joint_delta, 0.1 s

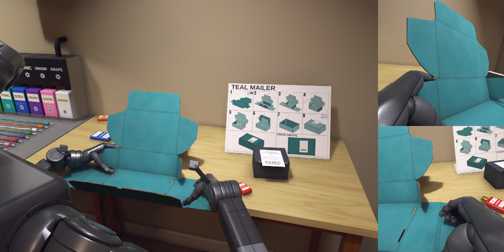R joints 45 48 -48 109 63 -42 54, 507 -98 41, -2 70 -71, 99 11 8, 71, tips 15 4 124, 21 90 125, 4 90 125, -12 90 121, -27 89 109. L joints 13 31 6 92 99 -47 -14, 536 264 31, 30 -84 -46, -89 -8 -44, 76, tips 18 -2 125, 20 -93 125, 4 -94 125, -13 -95 121, -28 -96 106. Torso joints 261. Base. Camera -129 -514 608, 76 51 -40, 55 -84 -2

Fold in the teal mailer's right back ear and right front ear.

R497475496515451484541499t500500500i500500500m500499500r500500500l499503499 L496491503492505497470516t477514493i501498499m500500500r500500500l500500500 B500500500
